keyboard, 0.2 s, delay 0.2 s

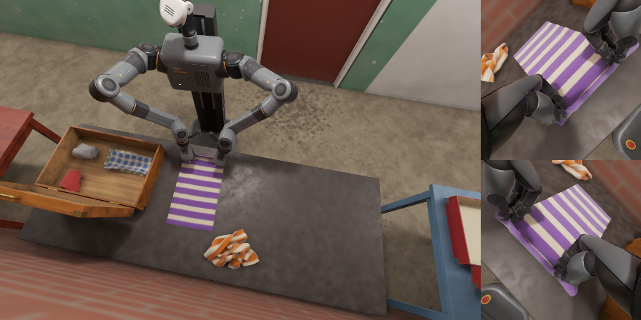R -241 1191 532, 5 95 31, 6 31 -95, 0, tips 17 40 124, 24 52 125, 6 52 125, -13 48 121. L -87 1191 504, 5 95 32, 37 -31 88, 0, tips 15 -39 124, 24 -54 126, 6 -52 126, -13 -48 121. Base. Camera 1999, 2 92 39, 100 -3 0

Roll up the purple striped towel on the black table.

R> a2 f5 s12 i7 l1 L> a2 f3 s11 i7 l1
